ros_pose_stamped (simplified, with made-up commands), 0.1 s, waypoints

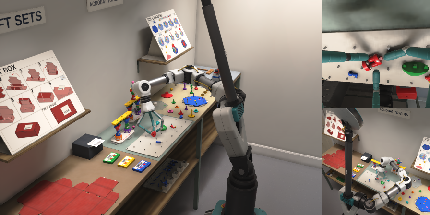R 532 -35 -5, -33 17 -93, -60 -79 7, 35, tips 0 -24 167, 21 12 168, -21 12 168. Camera -228 1682 1002, 35 -84 -40, -92 -39 0
pose: {position: {x: 0.5318, y: -0.0354, z: -0.0053}, orientation: {x: -0.928, y: 0.319, z: 0.190, w: 0.028}}
gripper: {position: 0.0349}
thumb: {thumb_x: 0.0000, thumb_y: -0.0240, thumb_z: 0.1675}
index: {index_x: 0.0207, index_y: 0.0117, index_z: 0.1676}
middle: {middle_x: -0.0207, middle_y: 0.0118, middle_z: 0.1677}

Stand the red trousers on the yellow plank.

pose: {position: {x: 0.5297, y: -0.0335, z: -0.0122}, orientation: {x: -0.929, y: 0.317, z: 0.187, w: 0.028}}
gripper: {position: 0.0344}
thumb: {thumb_x: 0.0000, thumb_y: -0.0237, thumb_z: 0.1674}
index: {index_x: 0.0208, index_y: 0.0117, index_z: 0.1675}
middle: {middle_x: -0.0208, middle_y: 0.0118, middle_z: 0.1675}
